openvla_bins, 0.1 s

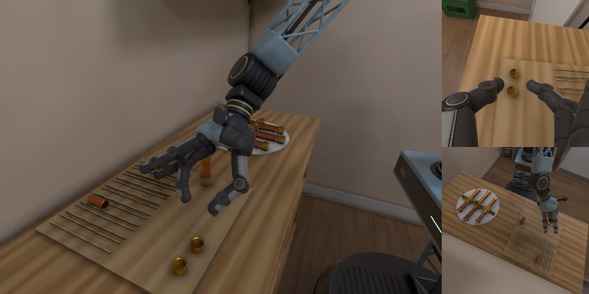R -37 97 468, -38 89 -24, -89 -29 34, 38, tips 0 -32 176, 30 122 159, 0 29 178, -30 125 157. Base. Camera 437, 1 -88 -47

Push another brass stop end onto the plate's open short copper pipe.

127 139 132 128 128 128 63 128 128 128 128 128 128 128 128 128 128 128 128 128 128 128
